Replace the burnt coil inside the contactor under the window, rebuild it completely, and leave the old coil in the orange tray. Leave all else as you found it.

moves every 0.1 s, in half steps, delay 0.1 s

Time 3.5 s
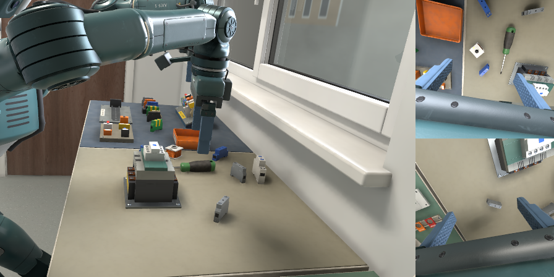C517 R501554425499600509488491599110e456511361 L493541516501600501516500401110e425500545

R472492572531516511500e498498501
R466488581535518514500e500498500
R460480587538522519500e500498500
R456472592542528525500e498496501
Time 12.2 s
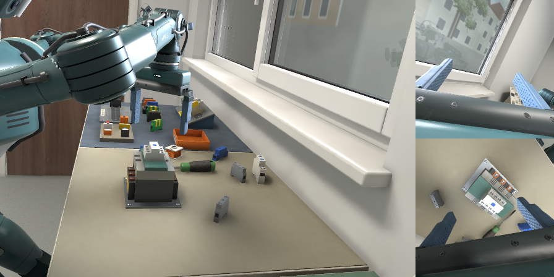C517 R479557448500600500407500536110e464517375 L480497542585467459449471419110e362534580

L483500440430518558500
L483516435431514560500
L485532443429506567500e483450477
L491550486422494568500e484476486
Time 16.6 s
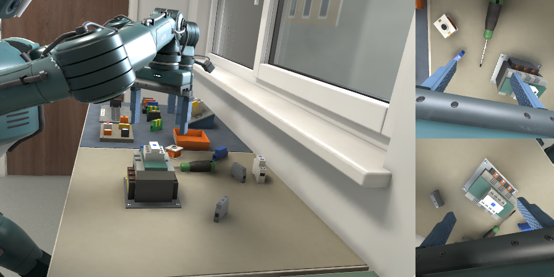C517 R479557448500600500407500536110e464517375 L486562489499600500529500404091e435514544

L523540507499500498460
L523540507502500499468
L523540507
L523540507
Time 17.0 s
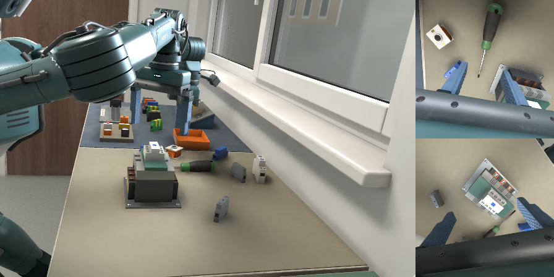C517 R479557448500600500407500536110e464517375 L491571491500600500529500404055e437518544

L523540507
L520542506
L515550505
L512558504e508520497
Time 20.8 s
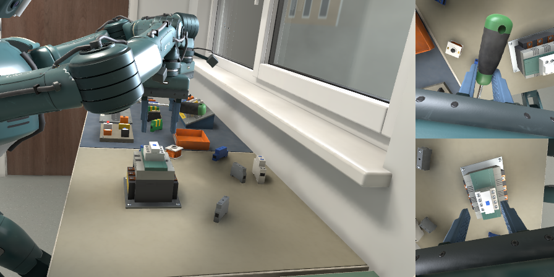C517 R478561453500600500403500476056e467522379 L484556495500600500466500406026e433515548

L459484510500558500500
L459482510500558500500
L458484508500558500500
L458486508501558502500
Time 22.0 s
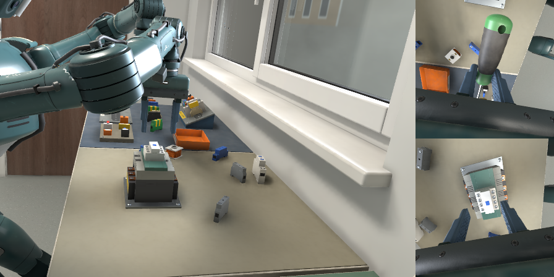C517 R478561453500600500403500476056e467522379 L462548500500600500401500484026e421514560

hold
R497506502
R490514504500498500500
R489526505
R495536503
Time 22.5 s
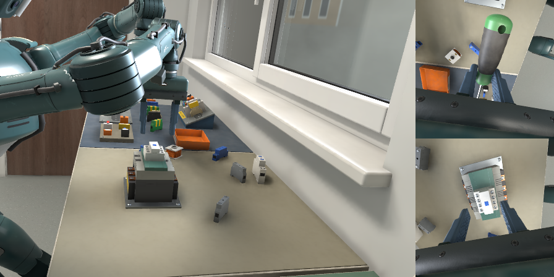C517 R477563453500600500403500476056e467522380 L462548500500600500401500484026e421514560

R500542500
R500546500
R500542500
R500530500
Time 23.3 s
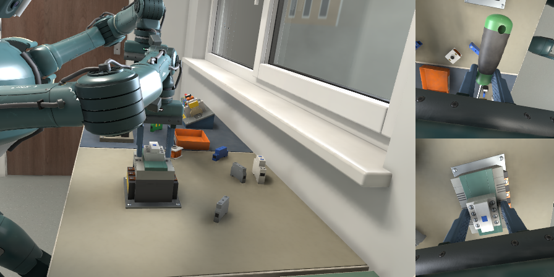C517 R477576454500600500403500475056e469529379 L462548500500600500401500484026e421514560

R500498500498500501460
R500500500498500501460
R500500500500500500460
R500500500502500499460
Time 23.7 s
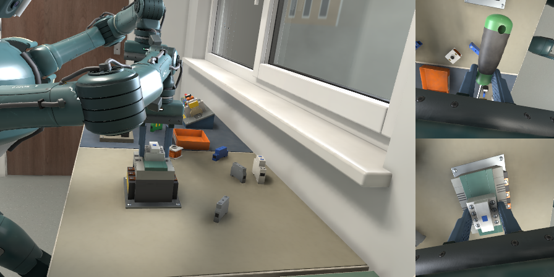C517 R477576454499600499403499475044e469529379 L462548500500600500401500484026e421514560

R500500500500500500490
R500500500500500500490
R500494500502500499490
R500484500e496482500
R500472500e496480500
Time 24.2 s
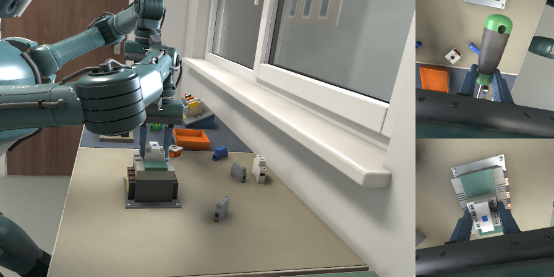C517 R477576454499600499403499475043e469529379 L462548500500600500401500484026e421514560

R501462502
R515466509
R539488528
R561492544
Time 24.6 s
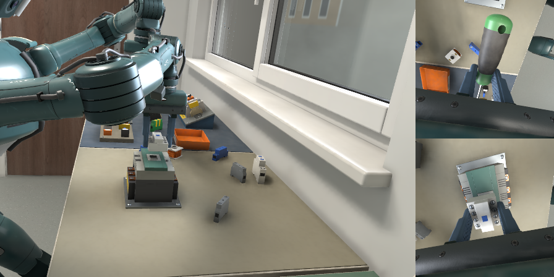C517 R479570455500600500403500475043e468526380 L462548500501600500401501484026e421514560

R576490553
R584490558499500498500
R586490561
R576506553e488502590
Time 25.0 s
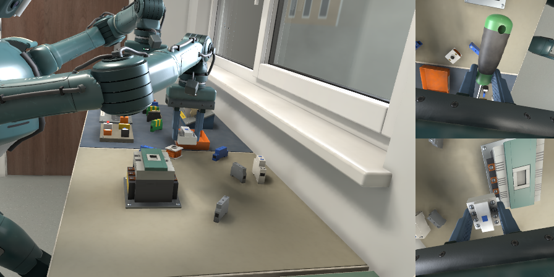C517 R496568468499600499403499475043e469526396 L462548500500600500401500484026e421514560

R558536539e491516567
R537568524e498536534
R516592511e507546507
R504600502e510546494
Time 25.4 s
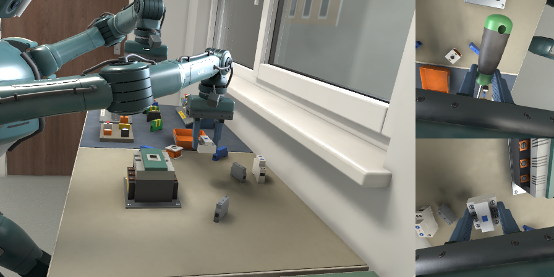C517 R507578475499600499403499475043e467530411 L462548500500600500401500484026e421514560

R500592500
R500574500
R499548498
R499524498
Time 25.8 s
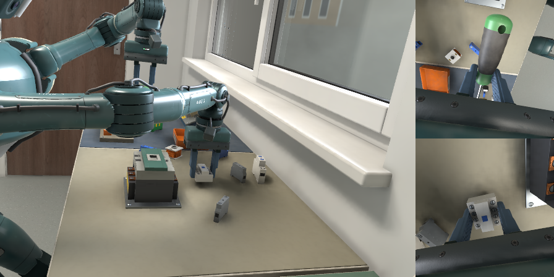C517 R507596475500600500403499475043e469540410 L462548500500600500401500484026e421514560

R500508500
hold
hold
R500500500
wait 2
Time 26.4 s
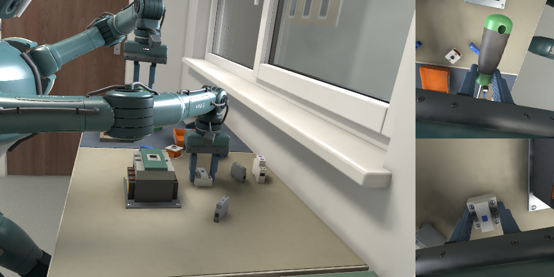C517 R507598475500600500403500475043e469541410 L462548500500600500401500484026e421514560

hold
R500500500500500500517
hold
hold
hold
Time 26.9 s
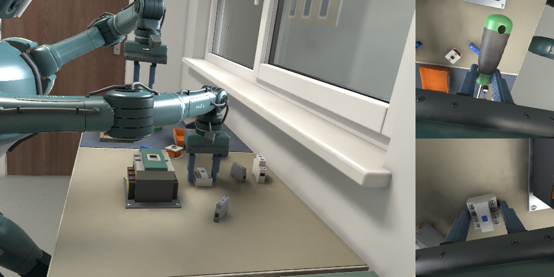C517 R507598475500600500403500475057e469541410 L462548500500600500401500484026e421514560

R500490500
R500466500
R498438501
R498414501
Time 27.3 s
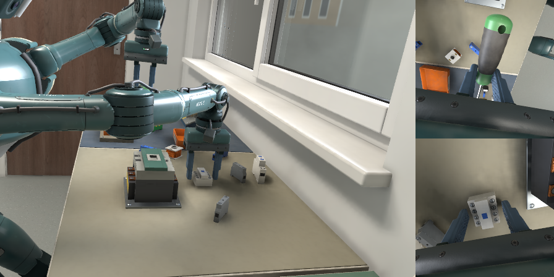C517 R507595475500600500403500475060e469540410 L462548500500600500401500484026e421514560

R499402498
R494400494e490444506
R479416485
R450452466
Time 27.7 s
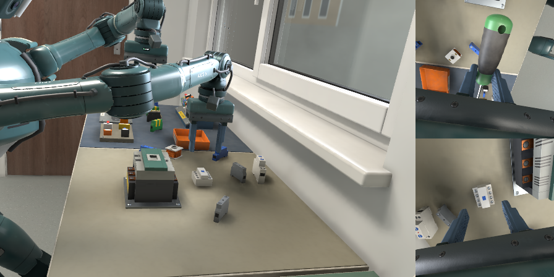C517 R506574475500600500403500475060e467530411 L462548500500600500401500484026e421514560

R427482449
R419492443
R416492442e499490413
R415496440e495490421
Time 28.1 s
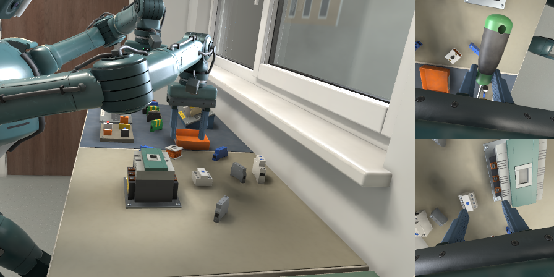C517 R492567465500600500403500475060e469526394 L462548500500600500401500484026e421514560

R424508447e494500431
R453542466
R480566487
R493558497
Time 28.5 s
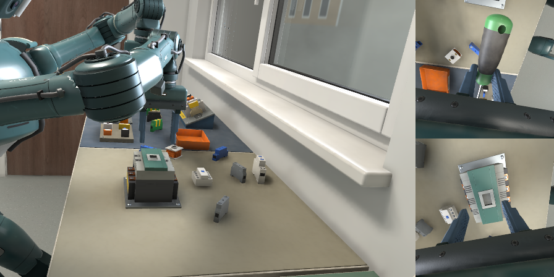C517 R477570454501600500403501475060e468526380 L462548500500600500401501484026e421514560

R499534498
R500516500
hold
hold
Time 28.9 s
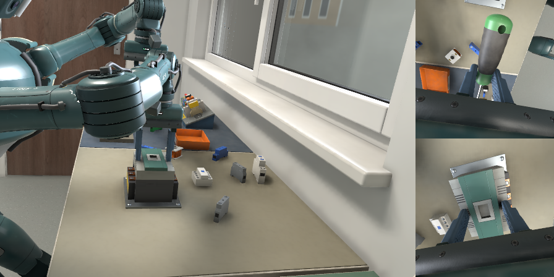C517 R477579454500600500403500475060e469530379 L462548500500600500401500484026e421514560

R500500500500500500485
hold
hold
hold
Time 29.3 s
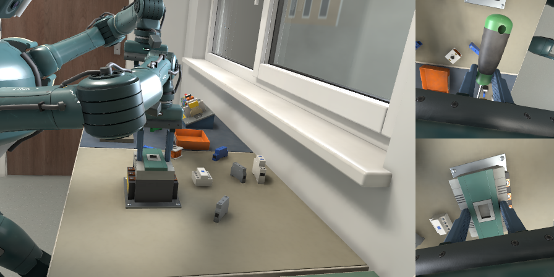C517 R477579454500600499403500475050e469530379 L462548500500600500401500484026e421514560

hold
R500490500500500500493
R500476500500500500504
R499458491500494500500
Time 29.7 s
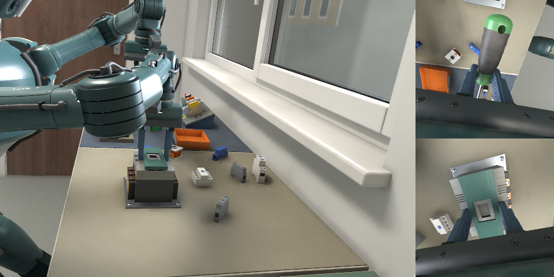C517 R477577454500600499403500475049e469530379 L462548500500600500401500484026e421514560

R498448478500484500500
R494460454500468500500e487484456
R491484430500452500500
R491498415500444500500
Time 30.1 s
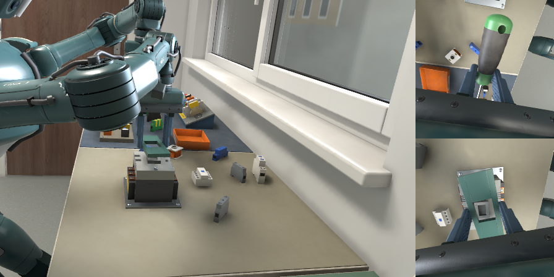C517 R476568446500600500409500458049e467526374 L462548500500600500401500484026e421514560

R492502413498442501500
R490500414498442501500
R491500415500442500500
R491500415500442500500e458516427
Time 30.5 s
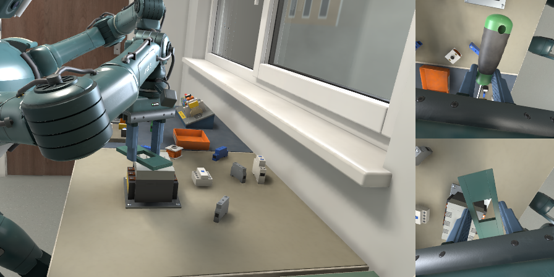C517 R474568427500600500436500423049e462531357 L462548500500600500401500484026e421514560

R491502415498442501500e454512432
R493522433498454501500
R495554458500470500500
R499580479500484500500
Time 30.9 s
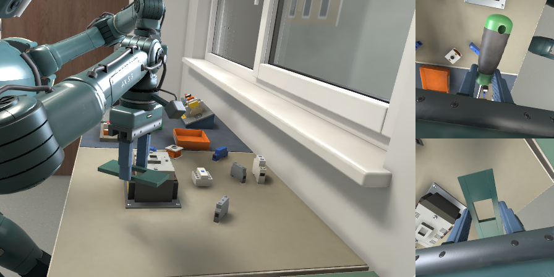C517 R473572411500600500469500405049e452535342 L462548500500600500401500484026e421514560

R500592493
R499592498
R498584501
R500562500
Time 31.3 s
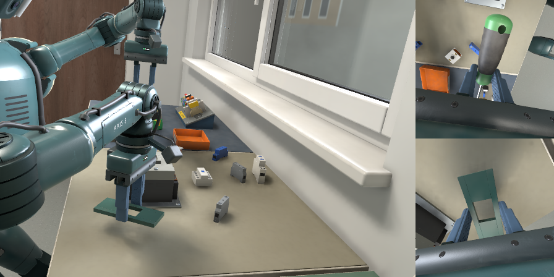C517 R472592409500600500473500404049e450544338 L462548500500600500401500484026e421514560

R500540500
R500520500
hold
hold
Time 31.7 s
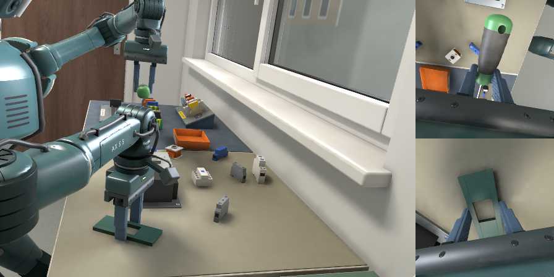C517 R472600409500600500473500404049e449548337 L462548500500600500401500484026e421514560

R500500500500500500511
hold
hold
hold
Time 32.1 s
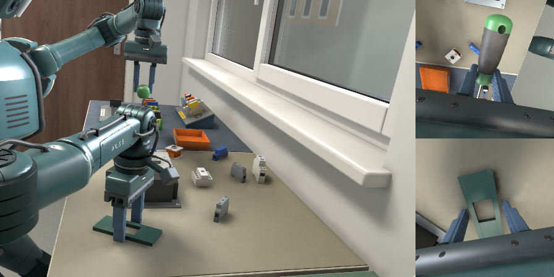C517 R472600409500600500473500404060e449548337 L462548500500600500401500484026e421514560

R500492500
R501466502e504480502
R501438502e503468505
R499416503
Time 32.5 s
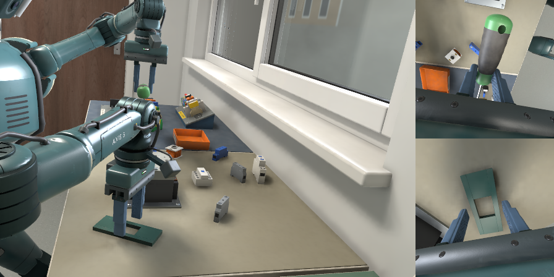C517 R472595409500600500473500404060e449546337 L462548500500600500401500484026e421514560

R499406503499504503500
R498412508499514506500
R496428517501526509500
R495446518501540516500
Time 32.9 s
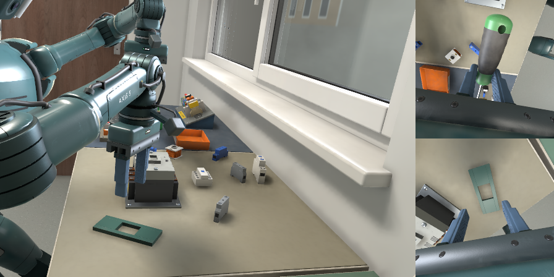C517 R472575411497600500466499406060e451539340 L462548500500600500401500484026e421515560

R495456518501550521500
R495460522501554521500e511476517
R494462525501556521500
R493462526501556521500
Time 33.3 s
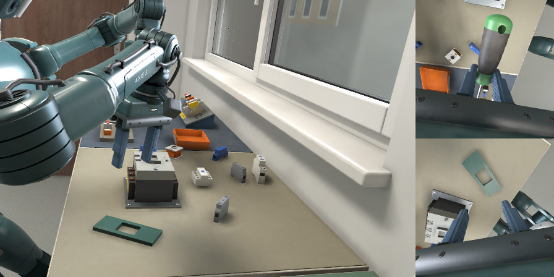C517 R471565415484599504434492425060e454534344 L462548500500600500401500484026e421514560

R493462526501554521500
R494462528502554522500
R497460528502556522500
R497460528501556521500e498480504
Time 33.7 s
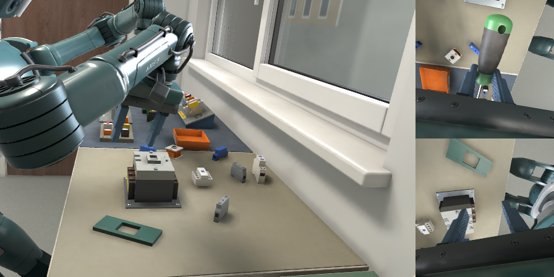C517 R469557421471595515411480459060e456530348 L462548500500600500401500484026e421514560

R495460529501556521500e494476502
R497462528501554521500
R498462527501554521500 L500498496497500499500
R498460527501556521500 L503496482489500498500
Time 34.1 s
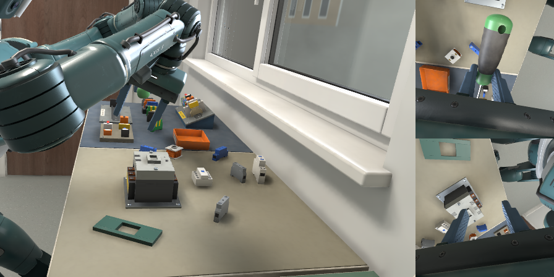C517 R468548428466590529406465498060e455526348 L462548500500600500401500484026e421514560

R498460530501556521500 L504496465480500498500
R499460529501556521500 L507496451475500497500
R499460529502554522500e485478491 L510494444469500496500
R501460528504554521500 L509492442466500495500
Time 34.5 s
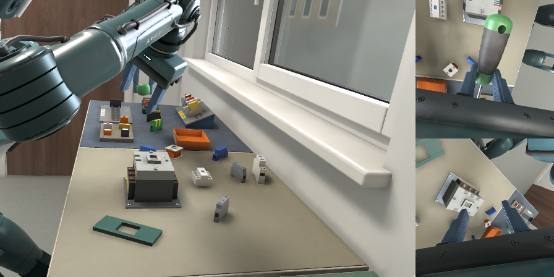C517 R468539434468584544420451536060e454523348 L463547491503599484401500484026e422516560

R501460528501556521500 L509492442466500495500
R501462528501556521500 L509492440468500494500e503514505
R501460528501554521500 L507490441468500494500
R502460525501554521500 L509490442466500495500
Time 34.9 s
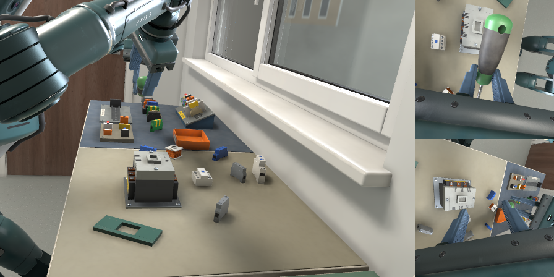C517 R468530440477579557451440563060e451518347 L465545478507591460401500485026e424520560

R503464524501552521500 L510492444466500495500
R503470519503544517500 L509490442466500495500
R500478514502532511500e487480499 L508490445468500494500
R500490507e491486501 L507492458475498494500
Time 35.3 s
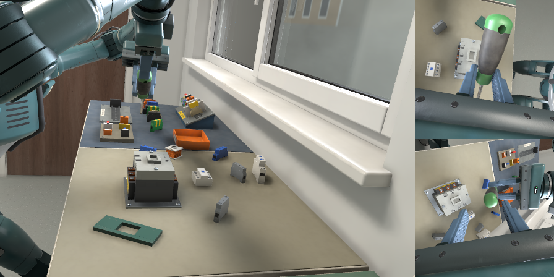C517 R469523445488576564484435574060e448513347 L467543465509578438401500485026e426525561

R499498503501504502500 L505494471482498497500
R502500499501500502500 L502496485
hold
hold
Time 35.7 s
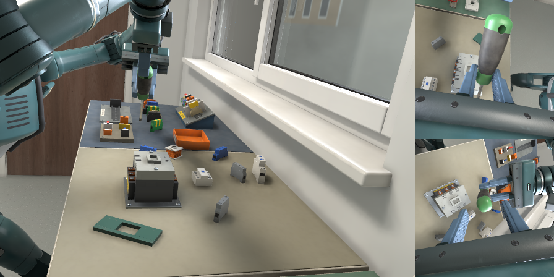C517 R469522445489576565488435575060e447511347 L468542460511571430401500484026e427528560

hold
R499516513
R497534525
R497544533
R496544535
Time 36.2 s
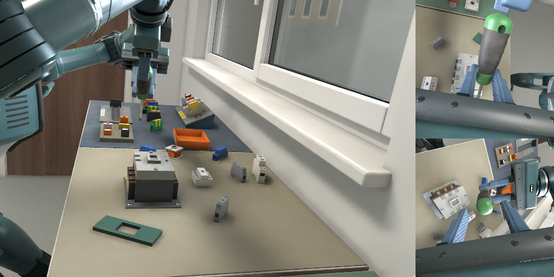C517 R468526448489576564488435575060e448512348 L468542460511571430401500484026e427528560

R495544536
R494540535e512500516
R495532529e509496514
R496524519
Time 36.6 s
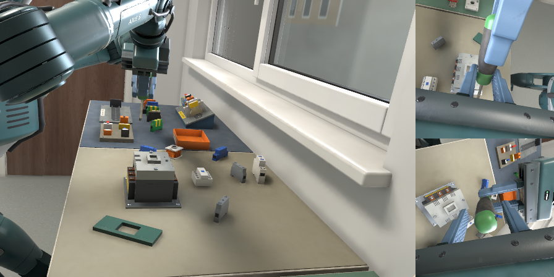C517 R467535456489576564488435575060e452513351 L468542460511571430401500484026e427528560

R499512510
R499504503
hold
hold
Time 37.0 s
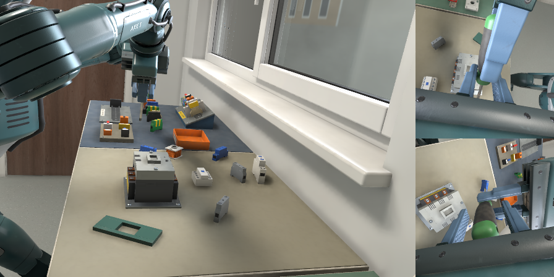C517 R467538459489576564488435575060e453513353 L468542460511571430401500484026e427528561

R502498499500500500460
R500498500500500500460
R500500500500500500460
R500500500500500500460
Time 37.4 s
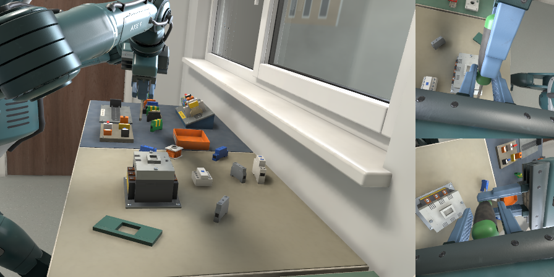C517 R467538459489576565488435575041e453513352 L468542460511571430401500484026e427528561

R500500500500500500463
hold
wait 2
L500500500500500500540
L500500500500500500540
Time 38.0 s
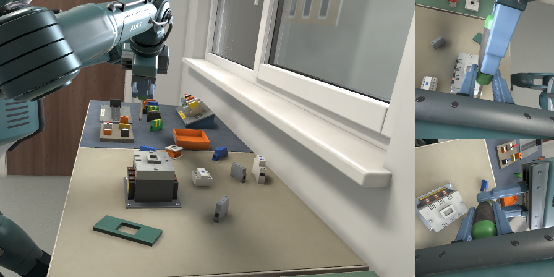C517 R467538459489576565488434575029e453513352 L468542460511571430401500484026e427528560

L500500500500500500540
L500500500500500500532
hold
hold
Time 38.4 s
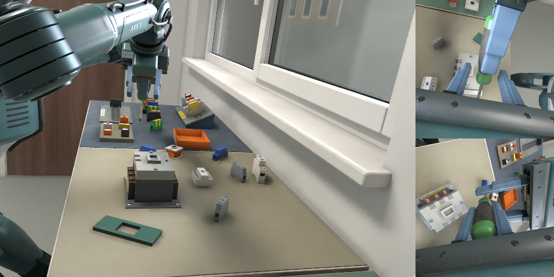C517 R467538459489576564488435575029e453513352 L468542460511571430401500484054e427528560

hold
hold
R501496497 L498490511
R501488494 L497474528
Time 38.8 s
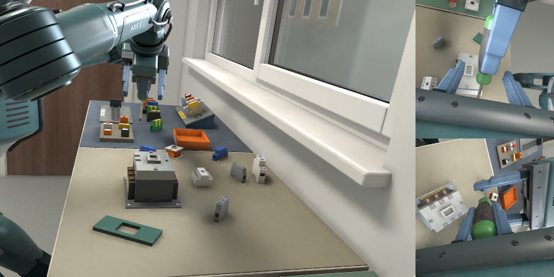C517 R467538459489576564488435575029e453513352 L468542460511571430401500484068e427528560

R502482496498504501500 L493480549504500500500e472494523
R504486500494510502500 L490504570513498501500e460494530
R506492506486520504500 L489530580518494503500
R509494511478534509500 L491550579520494506500
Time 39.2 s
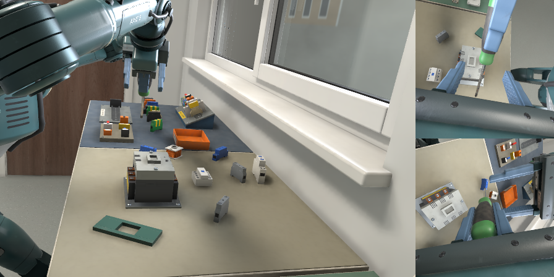C517 R467536458491577563491436577029e452511353 L466540470512574434401501483068e421527565

R512496516473544513500 L490560577522494505500
R512498516471546514500e487438558 L490562577524494504500
R510500515470546512500e484440565 L491554567521494503500
R510504515470548512500e485450569 L494542551517496504500
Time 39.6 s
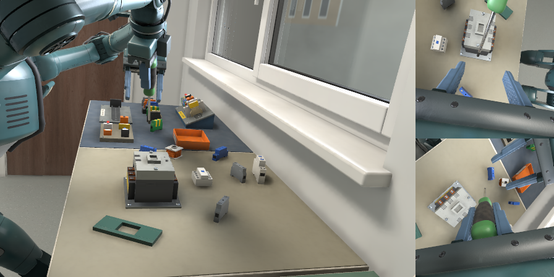C517 R470535461501588548521453586029e450500363 L464552488512584447402500478068e413531572

R511508514470548512500e487458572 L497528533511498502500
R510510512471546514500e491466575 L498512515
R507514512471546514500
R507516512470546512500
